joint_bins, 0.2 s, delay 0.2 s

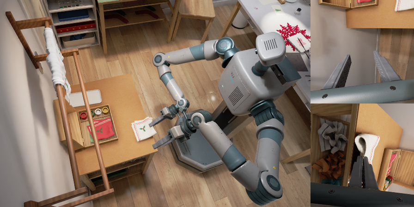R joints 51 29 -95 126 -4 -91 4, 557 -59 40, 79 9 -61, 61 0 79, 3. L joints 118 41 -100 121 -103 79 -1, 637 173 400, 58 -1 -81, -81 -13 -58, 59. Torso joints 708. Base. Camera 898 434 1448, -26 -40 -88, -93 34 13

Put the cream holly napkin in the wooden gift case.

139 128 143 120 173 131 118 0 128 128 128 128 128 128 128 118 128 128 128 128
